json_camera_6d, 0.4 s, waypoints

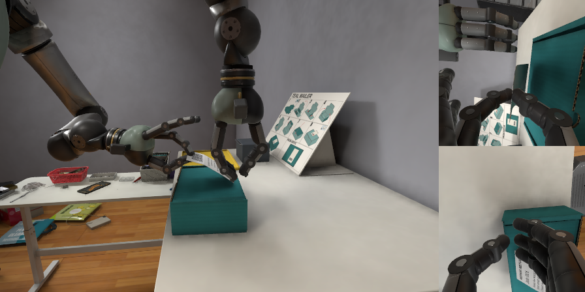R 34 41 449, 2 97 22, -100 3 -5, 5, tips 0 -12 145, 23 11 147, 0 11 146, -23 11 147. L -72 19 530, 98 18 -11, -16 97 20, 0, tips 0 8 144, 23 -80 145, 0 -5 146, -23 -78 145. Base. Camera 269, -1 -98 -22
{"right": {"position": [0.034, 0.041, 0.449], "rotation": [0.052, 0.221, -0.974, -0.998, 0.029, -0.047], "gripper": 0.005, "thumb": [0.000, -0.012, 0.145], "index": [0.023, 0.011, 0.147], "middle": [0.000, 0.011, 0.146], "ring": [-0.023, 0.011, 0.147]}, "left": {"position": [-0.072, 0.019, 0.530], "rotation": [-0.140, 0.181, -0.974, -0.160, 0.966, 0.202], "gripper": 0.000, "thumb": [0.000, 0.008, 0.144], "index": [0.023, -0.080, 0.145], "middle": [0.000, -0.005, 0.146], "ring": [-0.023, -0.078, 0.145]}, "base": [0.000, 0.000, 0.000]}

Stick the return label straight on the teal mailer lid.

{"right": {"position": [0.024, 0.035, 0.501], "rotation": [0.052, 0.221, -0.974, -0.998, 0.029, -0.047], "gripper": 0.006, "thumb": [0.000, -0.012, 0.145], "index": [0.023, 0.011, 0.147], "middle": [0.000, 0.011, 0.146], "ring": [-0.023, 0.011, 0.147]}, "left": {"position": [-0.072, 0.035, 0.532], "rotation": [-0.145, 0.172, -0.974, -0.218, 0.955, 0.201], "gripper": 0.000, "thumb": [0.000, -0.003, 0.138], "index": [0.023, -0.080, 0.145], "middle": [0.000, 0.012, 0.136], "ring": [-0.023, -0.078, 0.145]}, "base": [0.000, 0.000, 0.000]}
